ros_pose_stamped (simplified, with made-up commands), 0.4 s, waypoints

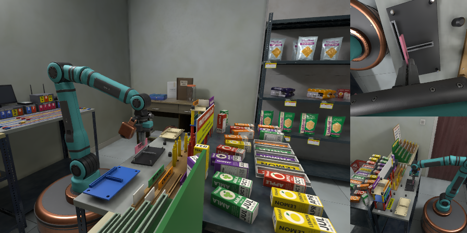R 419 242 75, 1 0 -100, 78 63 0, 2. Base. Camera 1304 -169 458, -79 56 -24, 57 82 1
pose: {position: {x: 0.4190, y: 0.2418, z: 0.0748}, orientation: {x: 0.430, y: 0.903, z: 0.000, w: 0.003}}
gripper: {position: 0.0024}
base: {forward: 0.0000, left: 0.0000, turn_left: 0.000}

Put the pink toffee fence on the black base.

pose: {position: {x: 0.3887, y: 0.2509, z: 0.0588}, orientation: {x: 0.427, y: 0.904, z: 0.001, w: -0.001}}
gripper: {position: 0.0000}
base: {forward: 0.0000, left: -0.0001, turn_left: 0.000}
